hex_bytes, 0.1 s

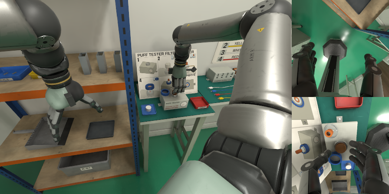R 178 442 628, 0 100 0, 18 0 -98, 48, tips 0 -33 145, 23 31 146, 0 32 147, -23 31 146. L -224 331 283, 0 100 0, 74 0 68, 126, tips 0 76 145, 23 -74 147, 0 -74 147, -23 -74 147. Base. Camera 567, 0 63 77, 100 0 0

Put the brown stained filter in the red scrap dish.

80080285D8008008009EA800800800800800800800800800800800800800800800800800800000800800800800800800800800800800800800800800800
